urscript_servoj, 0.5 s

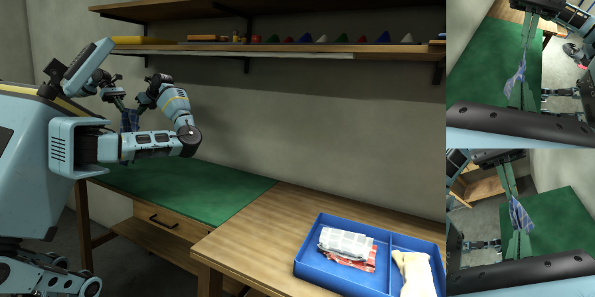R joints 117 36 -46 106 109 -86 -11, 473 -72 303, 4 71 -70, 100 -7 -1, 2. L joints 133 38 -70 101 123 -72 -26, 476 40 302, -4 -72 -70, -100 7 -2, 3. Torso joints 322. Base. Camera -477 -1053 513, 84 47 -27, 50 -86 5
servoj([2.0381, 0.6246, -0.7987, 1.8517, 1.8954, -1.5011, -0.1852]) # right
rq_move(251) # right
servoj([2.3218, 0.6640, -1.2184, 1.7665, 2.1462, -1.2572, -0.4479]) # left
rq_move(248) # left
set_torso([0.322])
set_base([0.000, 0.000, 0.0000])

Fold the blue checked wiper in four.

servoj([2.0201, 0.5708, -0.7221, 1.6564, 2.0614, -1.6260, -0.4917]) # right
rq_move(255) # right
servoj([2.3960, 0.7274, -1.2358, 1.9647, 1.9977, -1.0605, -0.0464]) # left
rq_move(255) # left
set_base([0.000, 0.000, 0.0006])
